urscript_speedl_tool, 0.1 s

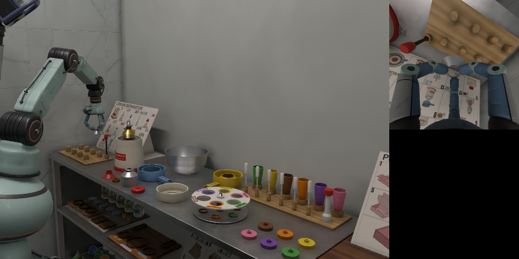R -517 420 1965, 0 100 0, -62 0 78, 22, tips 0 -21 132, 16 9 132, -16 10 132. Base. Camera 567, 0 20 98, 100 -1 0

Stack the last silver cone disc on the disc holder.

speedl(in_tool([-0.029, -0.209, -0.093, 0.00, 0.00, 0.00]), a=5)
rq_move(241)
set_thumb([0.000, 0.000, 0.000])
set_index([0.000, 0.000, 0.000])
set_middle([0.000, 0.000, 0.000])
set_base([0.000, 0.000, 0.00])
